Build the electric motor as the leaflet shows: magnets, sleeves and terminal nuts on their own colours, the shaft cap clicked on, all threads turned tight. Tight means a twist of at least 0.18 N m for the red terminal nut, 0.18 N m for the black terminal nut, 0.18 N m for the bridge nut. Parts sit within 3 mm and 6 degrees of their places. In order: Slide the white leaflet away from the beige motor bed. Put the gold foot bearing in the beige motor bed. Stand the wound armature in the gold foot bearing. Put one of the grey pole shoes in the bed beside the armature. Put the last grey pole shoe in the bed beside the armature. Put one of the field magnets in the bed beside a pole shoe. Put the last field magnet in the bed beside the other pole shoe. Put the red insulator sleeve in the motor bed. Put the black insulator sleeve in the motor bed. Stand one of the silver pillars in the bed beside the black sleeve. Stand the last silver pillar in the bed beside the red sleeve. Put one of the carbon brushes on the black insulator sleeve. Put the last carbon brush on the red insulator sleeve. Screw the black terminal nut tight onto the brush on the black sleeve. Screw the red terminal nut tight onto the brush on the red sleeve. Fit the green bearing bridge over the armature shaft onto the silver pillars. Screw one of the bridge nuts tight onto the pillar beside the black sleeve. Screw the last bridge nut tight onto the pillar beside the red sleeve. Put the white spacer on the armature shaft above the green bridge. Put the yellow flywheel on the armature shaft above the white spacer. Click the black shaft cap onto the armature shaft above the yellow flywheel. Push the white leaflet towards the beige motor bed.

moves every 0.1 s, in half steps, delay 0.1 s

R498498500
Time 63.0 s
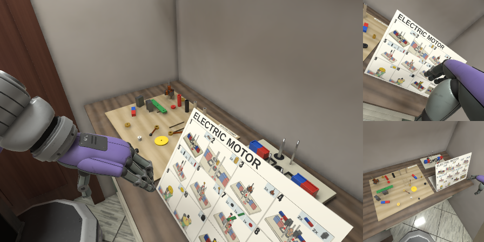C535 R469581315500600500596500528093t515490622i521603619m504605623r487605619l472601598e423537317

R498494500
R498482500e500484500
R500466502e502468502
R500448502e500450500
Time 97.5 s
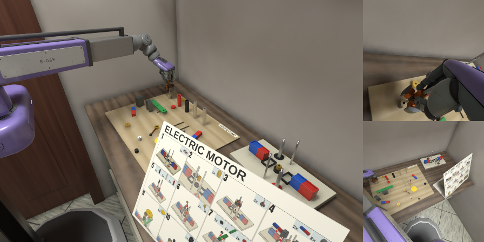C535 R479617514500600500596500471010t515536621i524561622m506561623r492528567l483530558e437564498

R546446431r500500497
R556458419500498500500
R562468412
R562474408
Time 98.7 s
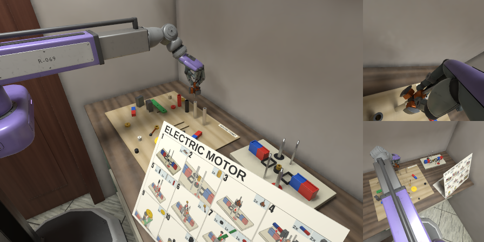C535 R514601465499600501596501473010t515536621i523561623m506561623r492528565l483531556e465550455

R579494385
R579496385
R579498383
R579498383500500498500
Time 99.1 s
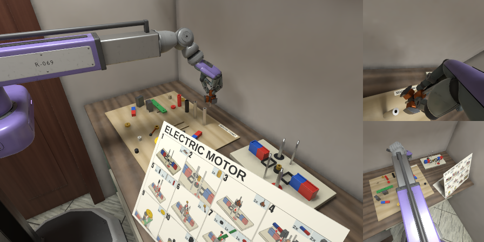C535 R529600444499600500596501474010t515536621i523561623m506561623r492528565l483531556e478549437

R579498383500498498500
R577500386
R577502386
R576502388t502517493m499490495r500501498
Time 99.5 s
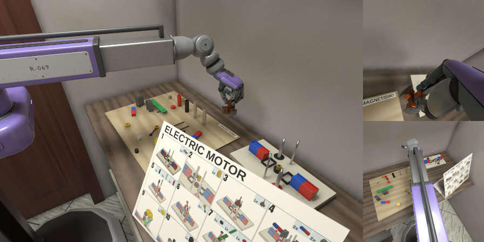C535 R544601422499600501597501475010t515536621i523561623m506561623r492528565l483531556e492550418

R574504390
R571508394500498498500
R569512397
R568514399
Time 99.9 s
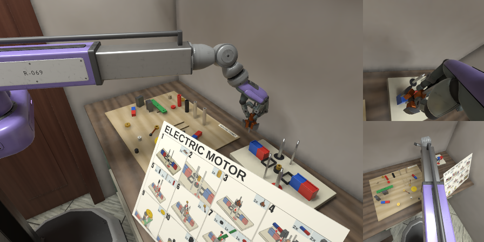C535 R559602401499600501597501475009t515536622i523561623m505560622r492529564l483531556e506551400

R565520405
R563528406
R549538424
R532540449
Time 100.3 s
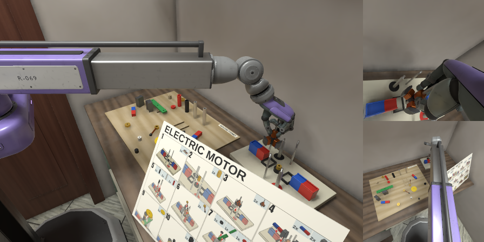C535 R572607382500600501597501476009t515536622i523561623m505560622r492529564l483531556e519556384

R515532474
R504516491
hold
hold
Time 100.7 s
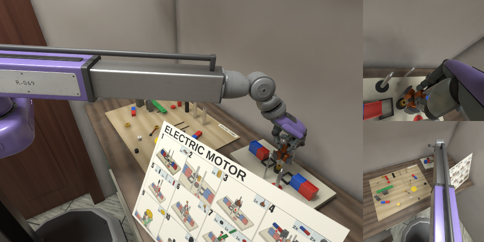C535 R577614375500600501597500476009t515536622i523561623m505560622r492529564l483531556e524562378

hold
R498494500500498500500
hold
R498498500500496498500
R499502504501490496500
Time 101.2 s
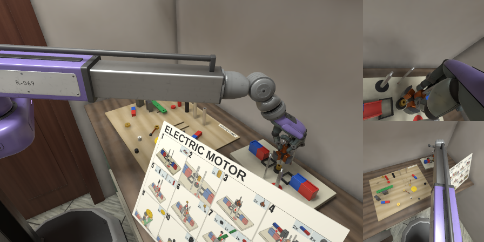C535 R577614375500600501597500476009t515536622i523561623m505560622r492529564l483531556e524562378

R499504504501488494500
hold
hold
hold
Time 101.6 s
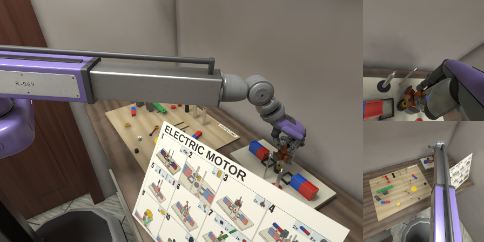C535 R577615375502600501598498482009t515536622i523561623m505560622r492529564l483531556e523563377

hold
hold
R496496501
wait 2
R498494502
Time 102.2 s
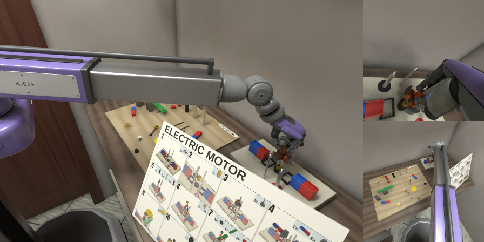C535 R577615376503600501598498482009t515536622i523561623m505560622r492529564l483531556e523563377

hold
hold
R498498498t501516493m501491496
R499500496502500498500
R497504495
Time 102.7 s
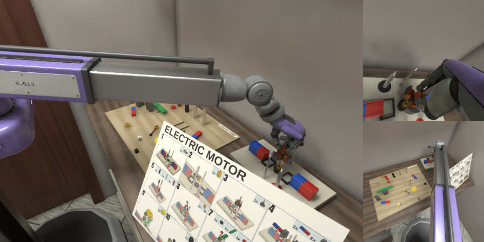C535 R577615376503600501598498482009t515536622i523561622m506560622r492529564l483531556e523563377

R496506497
R496508499
R498508502
R498508502
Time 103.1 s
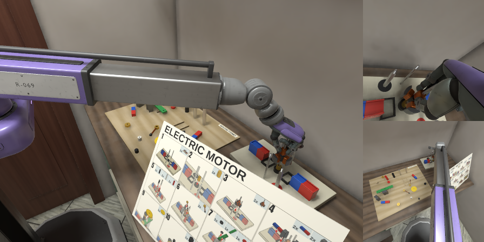C535 R577617375503600502598497482010t514536622i523560622m506560622r492529564l483531556e522565376

R498508500
R498508500
R498506500
R498506500
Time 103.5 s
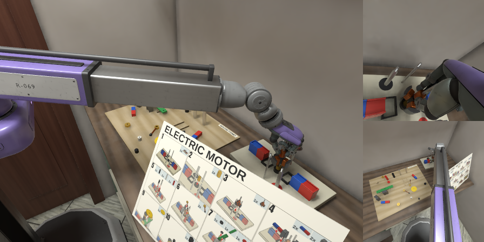C535 R577620375503600502598497482010t514536622i523560622m506560622r492529564l483531556e522567376

R498508500
hold
hold
hold
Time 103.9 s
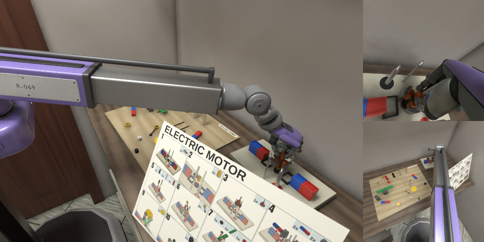C535 R577622376503600502598497482010t514536622i523560622m506560622r492529564l483531556e522569376

Rt501514495i499493498m499493497
R498498500t500505498i500497499m500497499r500500499
Rt500499500i500501500m501500500r500500501
Rm501501500r499500500
Rr500500499
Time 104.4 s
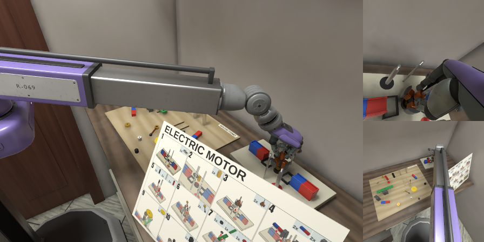C535 R577622375503600502598497482012t514535622i524561622m506561622r492529564l483531556e523569376

Rt500500499i500501501m500501500r500500499
Rt500498500i500503501m500502500
Rt500493500i499507501m499507500r500500503l500500502
Rt500492500i500507500m499509500r500499505l500499506
Ri500505500m500506500r499501509l500500506
